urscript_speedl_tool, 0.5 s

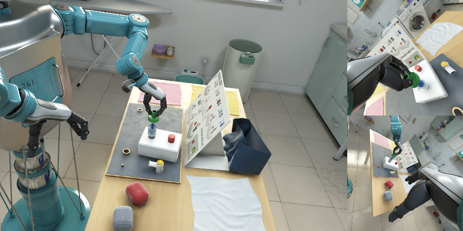R -224 464 493, 0 100 0, 74 0 67, 96, tips 15 -12 123, 21 106 124, 4 106 125. L -10 658 916, 0 100 0, -100 0 -5, 13, tips 16 -33 124, 23 -62 125, 6 -62 125. Camera 871, 6 59 81, 99 -10 0

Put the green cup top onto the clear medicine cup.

speedl(in_tool([0.000, 0.000, 0.000, 0.00, 0.00, 0.00]), a=5) # right
rq_move(0) # right
set_thumb([0.000, 0.000, 0.000]) # right
set_index([0.000, 0.000, 0.000]) # right
set_middle([0.000, 0.000, 0.000]) # right
speedl(in_tool([0.005, 0.004, 0.011, 0.00, 0.00, 0.02]), a=5) # left
rq_move(255) # left
set_thumb([0.000, 0.000, 0.000]) # left
set_index([0.000, 0.000, 0.000]) # left
set_middle([0.000, 0.000, 0.000]) # left
